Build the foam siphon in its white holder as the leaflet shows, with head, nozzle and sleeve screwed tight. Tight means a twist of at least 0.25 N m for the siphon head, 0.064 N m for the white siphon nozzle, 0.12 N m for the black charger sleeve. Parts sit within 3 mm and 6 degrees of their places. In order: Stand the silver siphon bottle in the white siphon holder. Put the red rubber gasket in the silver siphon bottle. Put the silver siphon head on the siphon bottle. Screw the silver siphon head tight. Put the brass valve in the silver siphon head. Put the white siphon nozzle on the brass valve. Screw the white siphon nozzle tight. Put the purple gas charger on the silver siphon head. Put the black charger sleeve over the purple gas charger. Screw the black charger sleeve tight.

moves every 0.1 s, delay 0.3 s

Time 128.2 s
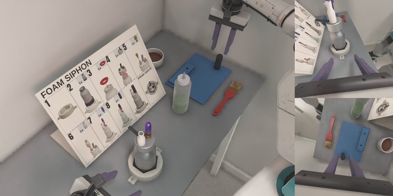C551 R570701466498600497414499552041e609637403 L483714335547569555576500436086e458681225

hold
hold
hold
hold
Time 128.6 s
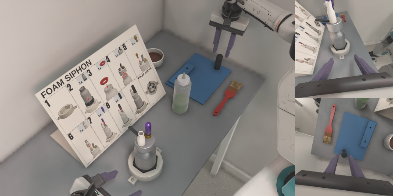C551 R572705468500600500414500550041e609639403 L483714335547569555576500435086e458681225

R500505500
R500510500
R500513500
R500512500
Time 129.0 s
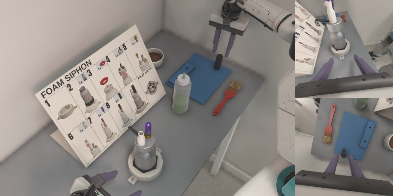C551 R571706468500600500414500550041e609639403 L483714335547569555576500435086e458681225

R500511499
R499509500
R499505500
hold
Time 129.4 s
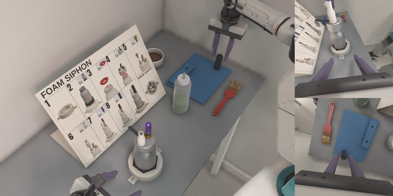C551 R571711468500600500414500550041e610641404 L483714335547569555576500435086e458681225

R501500500
R501500500500500500460
hold
hold
